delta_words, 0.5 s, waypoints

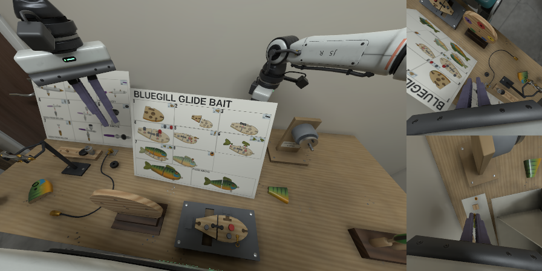R 192 358 419, -5 100 6, -54 2 -84, 7. L -253 231 284, 0 100 0, -80 0 -60, 13. Base. Head 7 46. Camera 458, 0 72 69, 100 0 0

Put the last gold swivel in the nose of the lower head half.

R right 39 up 56 near 45 tipaway 1 ccw 36 tipright 3 close 7 L right 0 cw 1 B500500500 E499500
